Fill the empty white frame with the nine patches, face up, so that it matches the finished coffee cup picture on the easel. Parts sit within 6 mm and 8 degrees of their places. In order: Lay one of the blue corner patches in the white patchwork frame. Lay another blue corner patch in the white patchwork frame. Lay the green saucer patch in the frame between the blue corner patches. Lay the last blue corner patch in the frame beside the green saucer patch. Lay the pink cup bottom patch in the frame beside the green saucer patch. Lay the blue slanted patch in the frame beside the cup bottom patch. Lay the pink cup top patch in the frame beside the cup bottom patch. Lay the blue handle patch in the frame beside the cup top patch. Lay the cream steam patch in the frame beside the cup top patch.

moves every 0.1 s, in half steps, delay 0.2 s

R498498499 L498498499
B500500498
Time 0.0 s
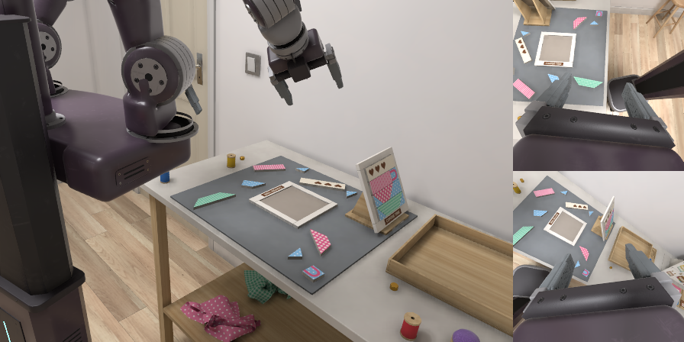C526 R531553451546573551588457483094e456462426 L454593519549573453423511437094e410488523

B500501491
B500502482
B499503473
B499503465
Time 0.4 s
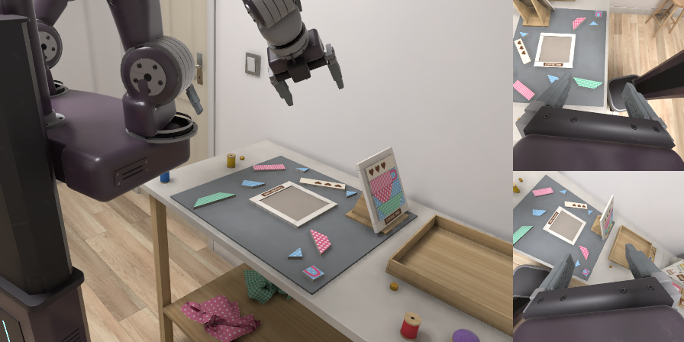C526 R531553449546573551588457481094e456462426 L455593518548573452422511439094e410488523

B499504457
B499505449
B499506442
B499506436
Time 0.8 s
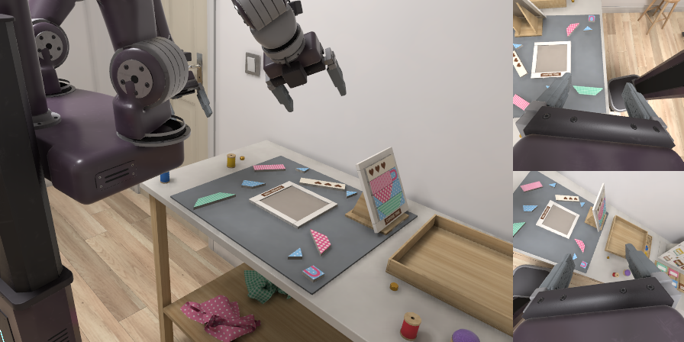C526 R530553436552573545586457471094e453462422 L463593513543573447416511448094e417488523

B498506430
B498507425
B499508422
B499508419
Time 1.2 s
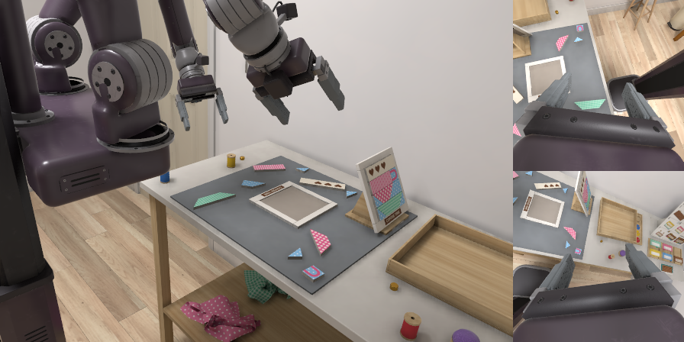C526 R525553414559573534578457455094e447462415 L474593503531573440407511465094e431488522

B498508417
B498508416
B498508416
B499508417
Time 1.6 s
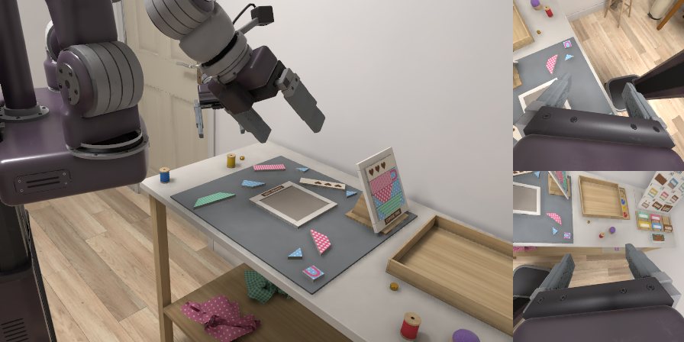C526 R513553388566573519565457438094e438462409 L484593487516573434401511488094e447488516

B499508419
B499507422
B498507426
B498507431
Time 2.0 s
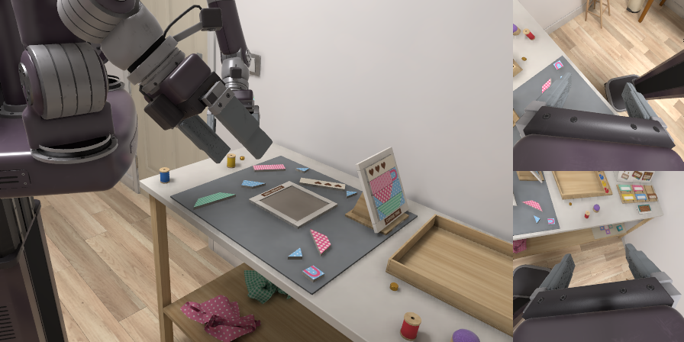C526 R495553366569573503548457424094e427462404 L491593469500573432401511513094e462488506

B499506437
B499505443
B499505450
B499504458
